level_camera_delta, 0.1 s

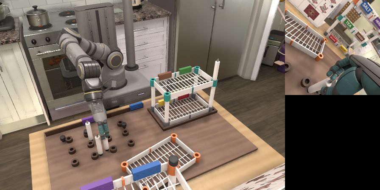R -151 558 579, 0 100 0, 25 0 -97, 23, tips 13 20 104, 20 56 106, 6 57 106. Base. Camera 663, -2 57 82, 100 3 0

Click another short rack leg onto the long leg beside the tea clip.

R500514500500500500492t500504500i500494500m500494500 B500500500
